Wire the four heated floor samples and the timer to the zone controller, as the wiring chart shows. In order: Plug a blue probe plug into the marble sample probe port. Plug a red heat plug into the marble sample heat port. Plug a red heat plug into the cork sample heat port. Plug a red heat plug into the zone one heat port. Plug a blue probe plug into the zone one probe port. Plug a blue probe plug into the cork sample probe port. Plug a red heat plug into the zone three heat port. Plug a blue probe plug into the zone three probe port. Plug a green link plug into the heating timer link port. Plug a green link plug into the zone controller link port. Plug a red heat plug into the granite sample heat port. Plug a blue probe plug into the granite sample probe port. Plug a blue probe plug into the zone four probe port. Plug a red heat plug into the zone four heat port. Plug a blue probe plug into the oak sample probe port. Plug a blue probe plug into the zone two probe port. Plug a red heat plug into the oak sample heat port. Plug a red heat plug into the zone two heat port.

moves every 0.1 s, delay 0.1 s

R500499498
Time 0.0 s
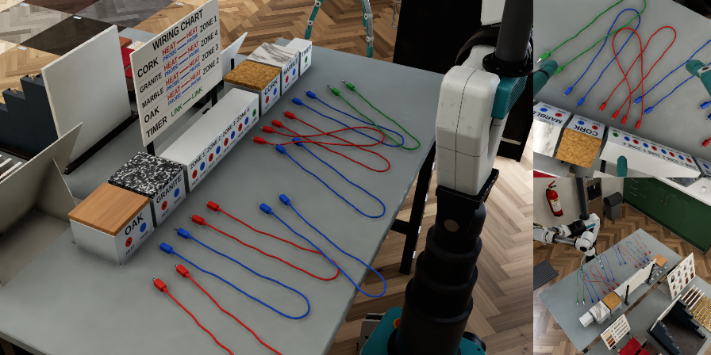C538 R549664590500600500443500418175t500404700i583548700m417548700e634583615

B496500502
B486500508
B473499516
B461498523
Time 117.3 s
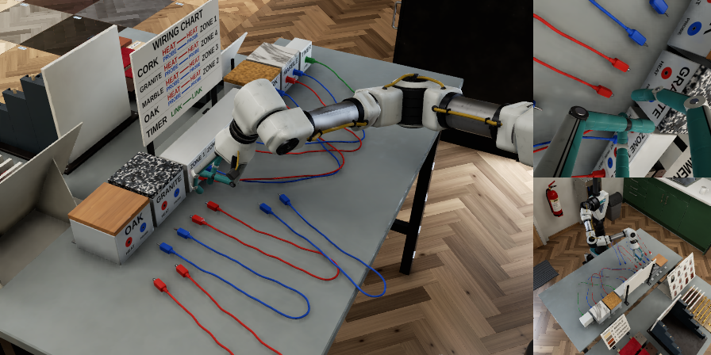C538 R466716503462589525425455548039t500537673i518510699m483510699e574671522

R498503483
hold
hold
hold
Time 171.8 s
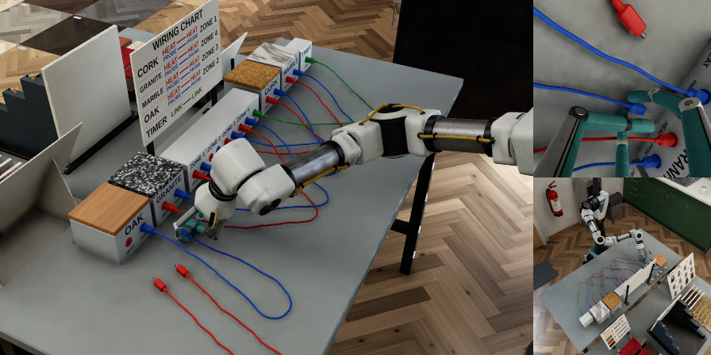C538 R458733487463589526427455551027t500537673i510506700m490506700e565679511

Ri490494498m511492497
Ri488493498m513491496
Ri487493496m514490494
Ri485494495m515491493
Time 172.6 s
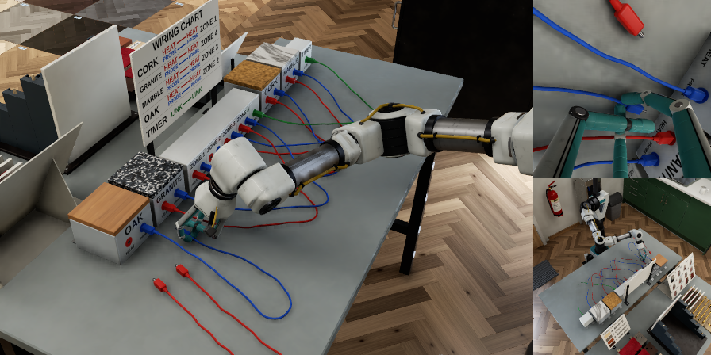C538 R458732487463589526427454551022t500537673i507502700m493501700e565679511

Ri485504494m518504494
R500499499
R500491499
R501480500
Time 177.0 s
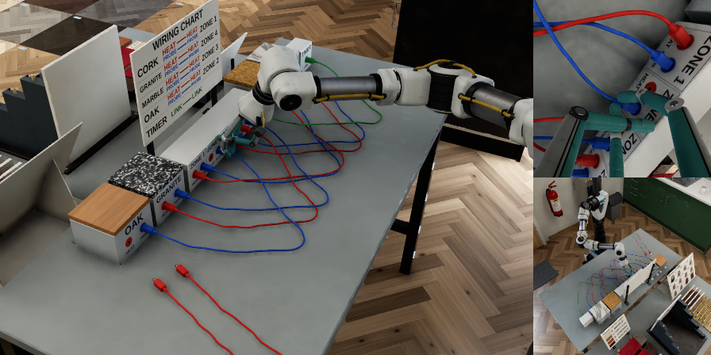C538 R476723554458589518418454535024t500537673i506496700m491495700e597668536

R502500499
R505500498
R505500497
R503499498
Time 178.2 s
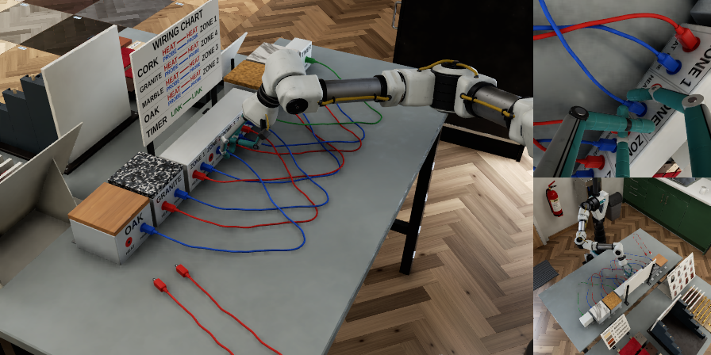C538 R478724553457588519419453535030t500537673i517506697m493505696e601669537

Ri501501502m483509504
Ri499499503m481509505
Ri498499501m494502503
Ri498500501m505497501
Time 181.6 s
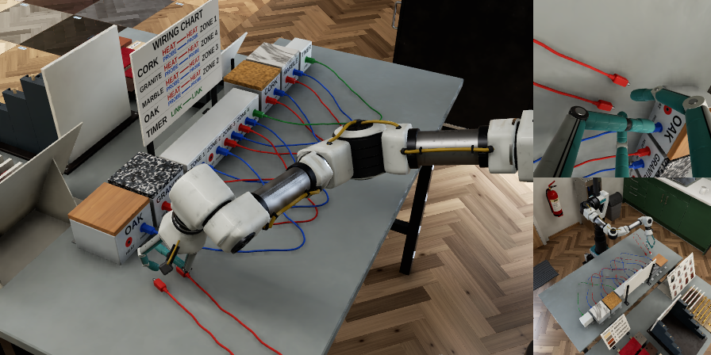C538 R450717450470589533438455565038t500537673i517509700m483509700e543671480

hold
hold
hold
R500506499
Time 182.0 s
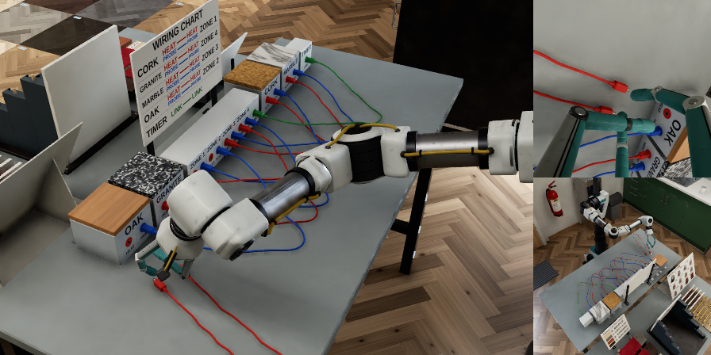C538 R449717449469589533439454565038t500537673i517509700m483509700e543671479

R500513499
R500523499
R501527499
R501527499
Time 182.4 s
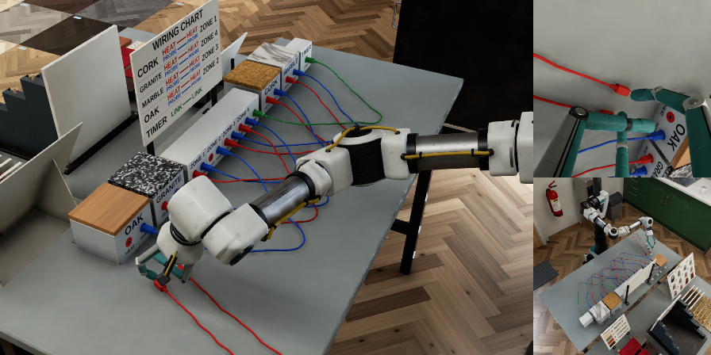C538 R449723449469589533439455565038t500537673i517509700m483509700e544674479

R501522499
R501518499e502506500
R500514498
R501509499
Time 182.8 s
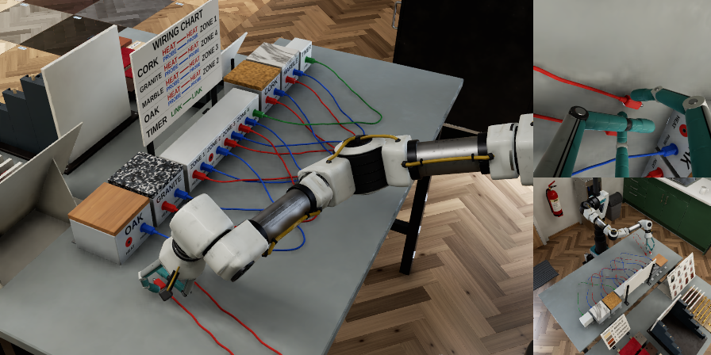C538 R449731449469589533439454565038t500537673i517509700m483509700e545677479

hold
hold
hold
Ri490494500m511494500
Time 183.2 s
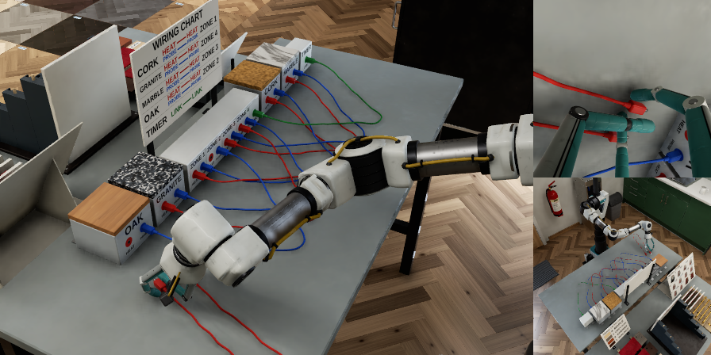C538 R449733449469589533439454565038t500537673i517509700m483509700e545678479

hold
Ri490495500
Ri494497500m505497500
Ri492496499m507495499
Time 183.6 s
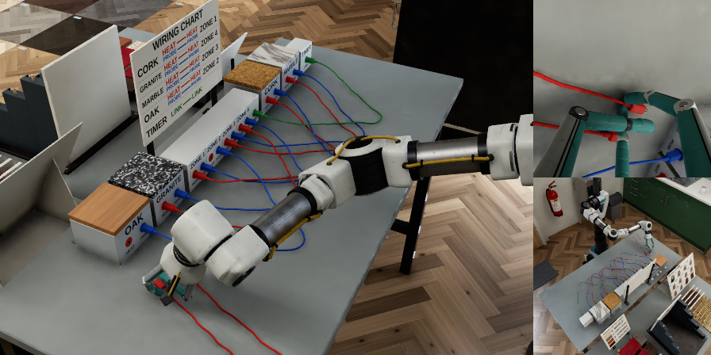C538 R449732449469589533439454565025t500537673i509505700m492505700e545678479

Ri489495498m509494498
Ri487495496m511493496
Ri485495494m512493494
Rm512495494
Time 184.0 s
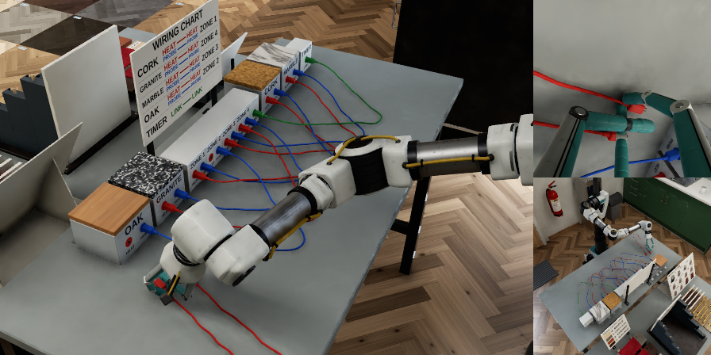C538 R449732449469589533439454565022t500537673i507503701m492503701e545678479

Ri486498494m512497494
Ri486499494m514498494
Ri487501494m516499494
Ri486502495m518500494
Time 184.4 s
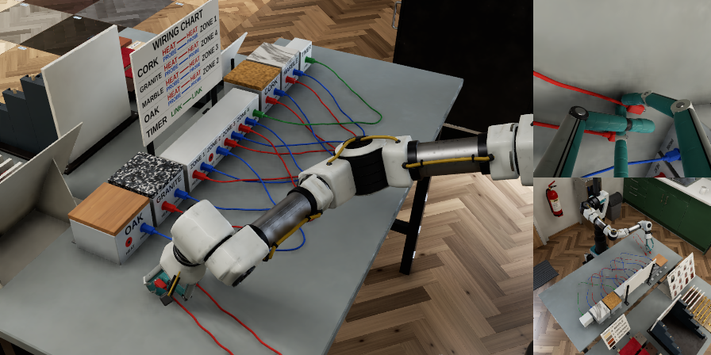C538 R449733449469589533439454565022t500537673i507503699m493503699e545678479

R500498499
R500490499
R500480500500499500500
R498470507500495500500
R496467516500490500500
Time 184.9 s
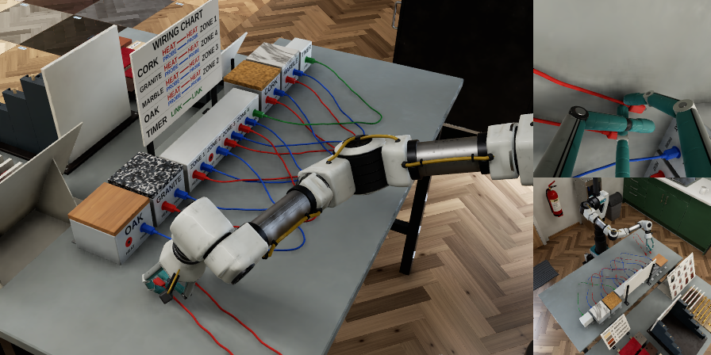C538 R449729449469589533438455564023t500537673i507505699m493505699e545676480

R492474529500485500500
R490486539500481500500
R488497541500480500500e515492536
R488504538500482500500
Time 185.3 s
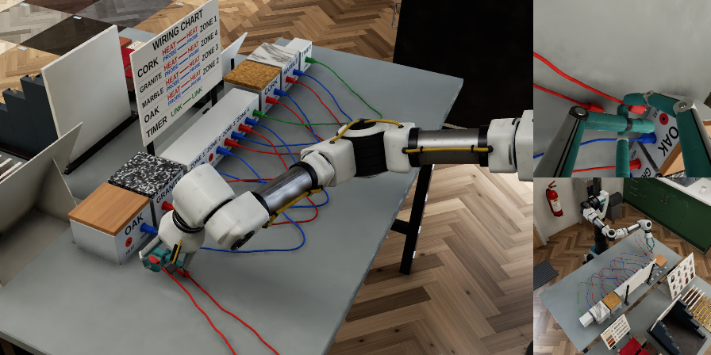C538 R446721457464589528429455554023t500537673i507505699m493505699e547673488

R487506528500488500500
R486506518500493500500
R490504508
R495501502
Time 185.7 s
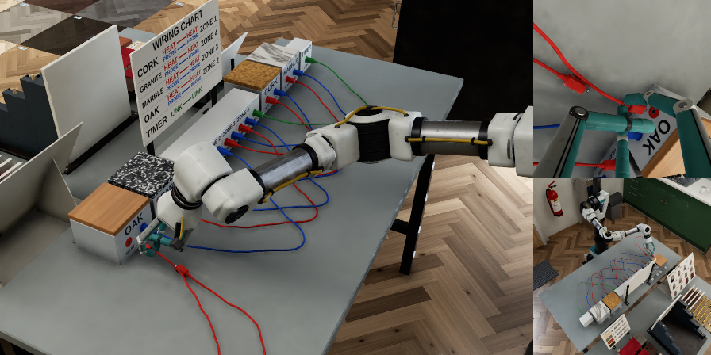C538 R441724469460589521421455541023t500537673i507505699m493505699e550671495

hold
hold
R499499500500501499500
R496499501499502498500
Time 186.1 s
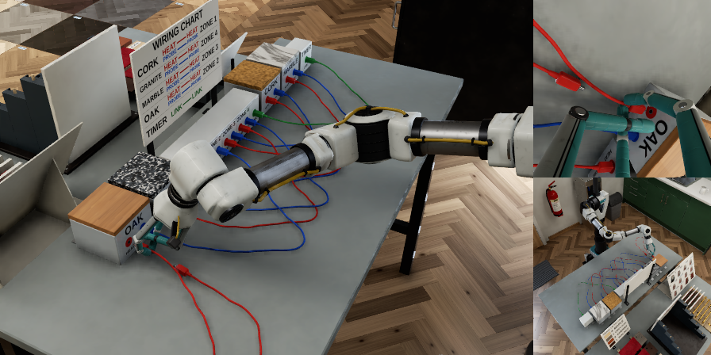C538 R440724469460589521421455541023t500537673i507505699m493505699e550671495

R494498502498503497500
R493498502498503497500
R492498503
R492499504
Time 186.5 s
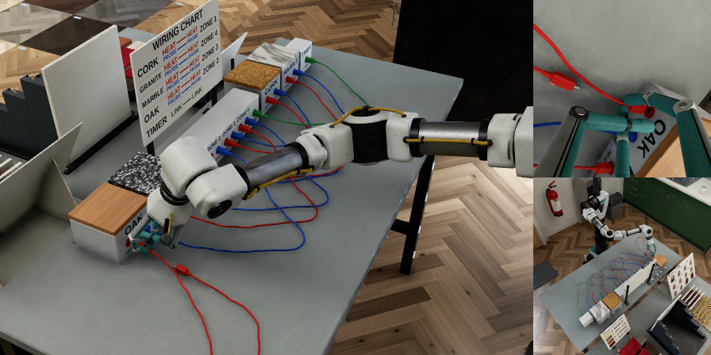C538 R438724470464591520421459545023t500537673i507505699m493505699e548670492

hold
hold
hold
hold
R496498502
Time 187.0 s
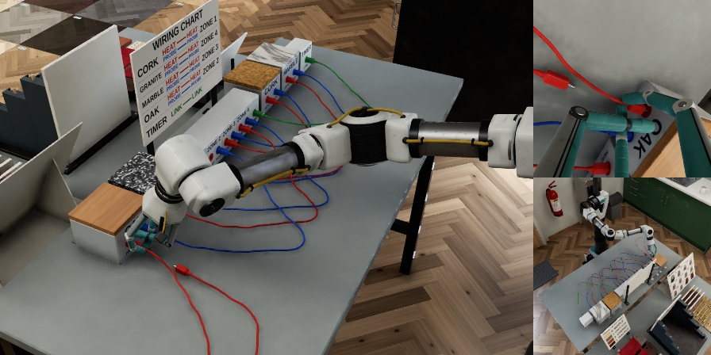C538 R436724471464591520420459545022t500537673i508503699m494503699e547669490

R493497504
R490496506
R489496507
R489496507i497506502m501506502
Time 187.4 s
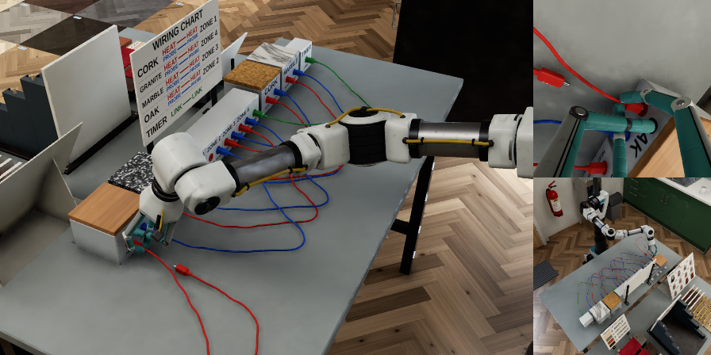C538 R434724472465592520420460545022t500537673i508497698m494497698e546668488

R489497507i495512503m502513503
R491497507i496515504m500518505
Ri498517504m498519505
Ri501518504m497519504
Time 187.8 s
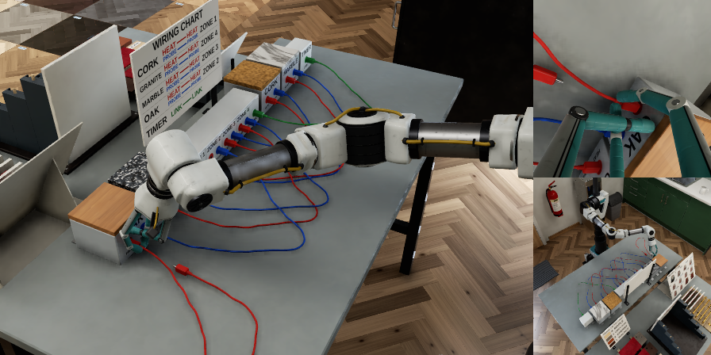C538 R433723472465592519420460545024t500537673i506495699m491495699e545667487

Rt500501499i504520503m496520503
hold
R495499505
R498499502
R502499500
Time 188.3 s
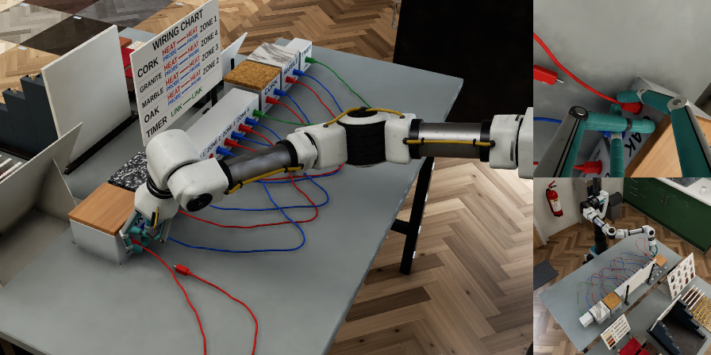C538 R433723472465592519420460545024t500537673i507496699m491496699e545667487

R505500498i498510501m505509500
R507499497i497513501m509512500
R505499498i495514500m511511499
Ri493514499m513510498
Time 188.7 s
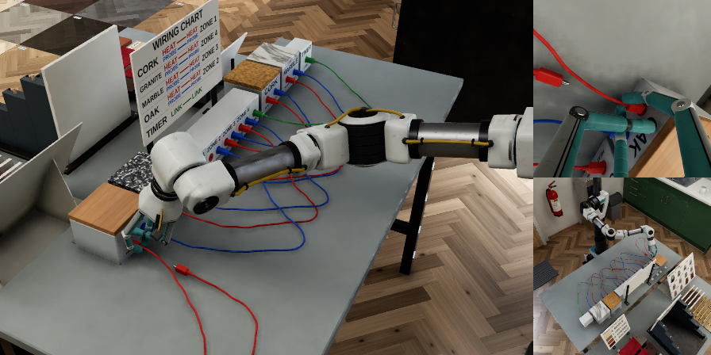C538 R435724472465591520420460545024t500538672i508503700m492504700e546668489

Ri490510498m514506497
Ri488507498m516502496
hold
Ri510506500m491505500
Ri508505498m492505498
Ri507505498
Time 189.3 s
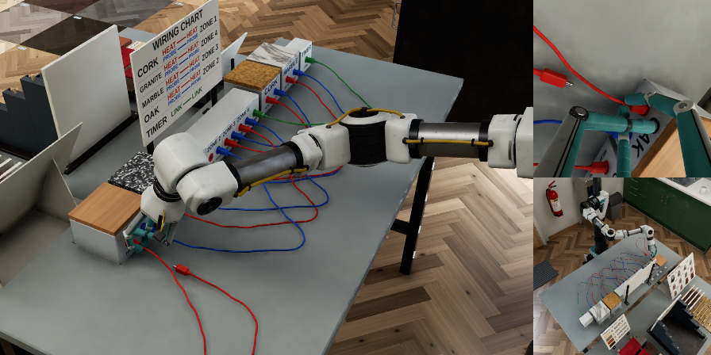C538 R436724471465591520420459545027t500538672i510507699m492507700e547669489

Ri509506499m491507499
Ri503501501m495502501
Ri501499501m498499501
Ri498497501
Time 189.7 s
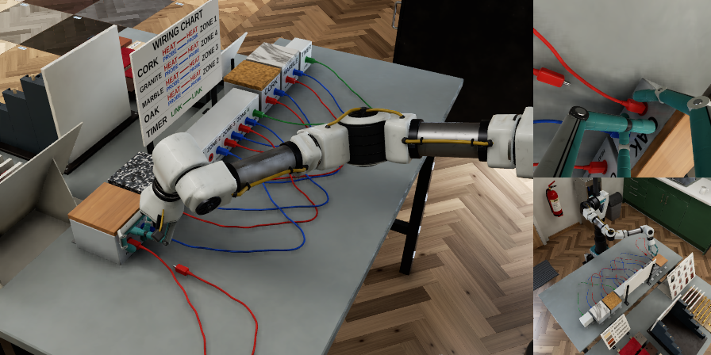C538 R435724472464591520421459545043t500538672i519513699m481514700e547669489

Rm502497500
hold
Rm500499500
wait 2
R504493497e500495503
R509487494
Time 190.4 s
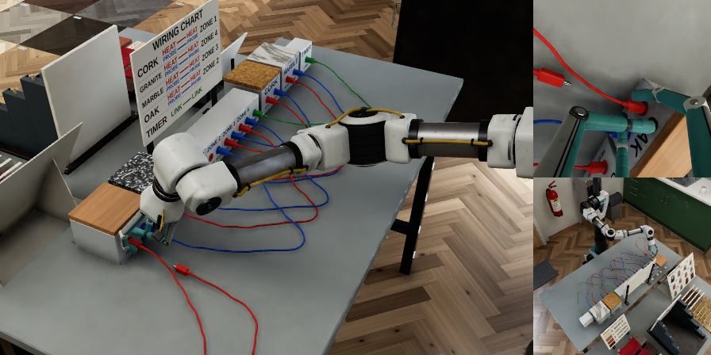C538 R435724472464591520421459545039t500538672i517511700m483510700e547669489

R518481490
R528479487501501501500
R537482483501501502500
R544488480502502502500
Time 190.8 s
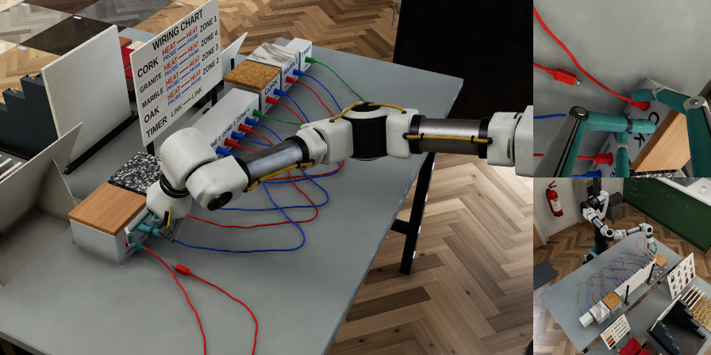C538 R440719469464591520421458545039t500538672i517511700m483510700e548667494

R544495480e515511518
R540500481501502501500e513510515
R531502486501502501500
R523504489
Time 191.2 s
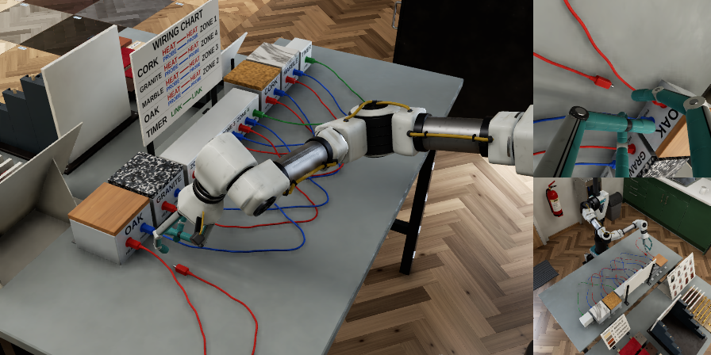C538 R456716462461589523423455546039t500538672i517511700m483510700e555672501

R513502494
hold
hold
hold
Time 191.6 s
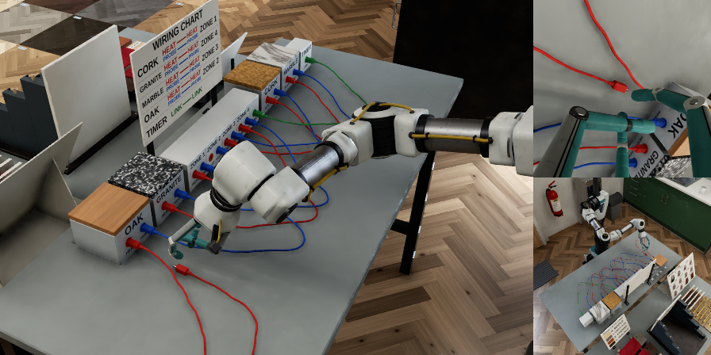C538 R461717460461589523424455546039t500538672i517511700m483510700e556673502

R500506498
R501513498
R501523498
R501527499
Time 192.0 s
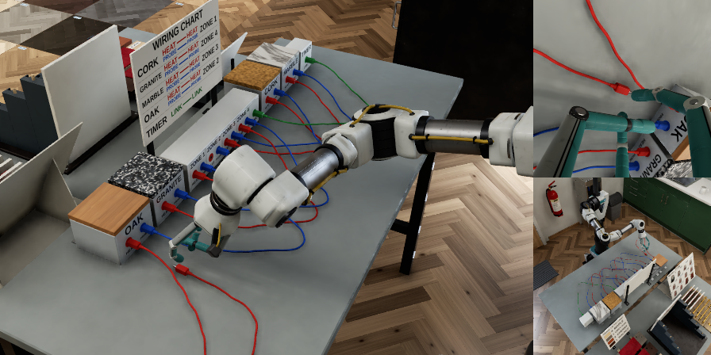C538 R461721460462589524424455546039t500538672i517511700m483510700e556675502

R500527499
R500522499
R501518499
R501514499
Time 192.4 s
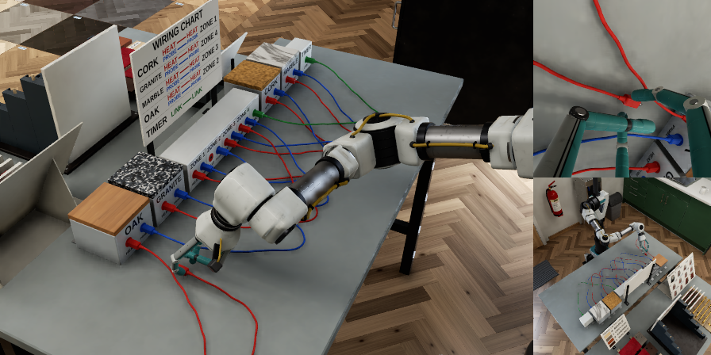C538 R461730460462589523424455546039t500538672i517511700m483510700e558680501

R501509499
hold
hold
hold
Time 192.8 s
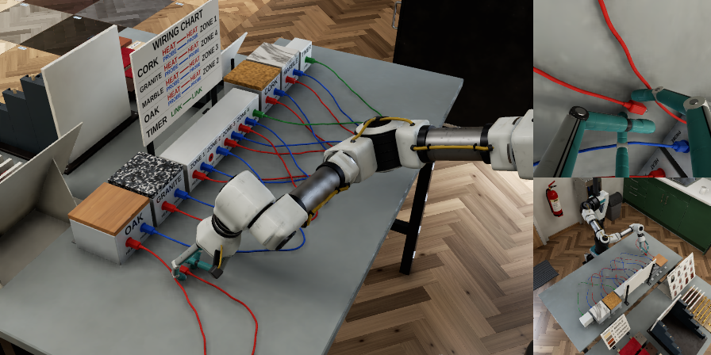C538 R461733460461589524424455546039t500538672i517511700m483510700e558681501

Ri490494500m510494500
Rm511494500
Ri490494500m510494500
Rm506496499
Ri495497499m508495498
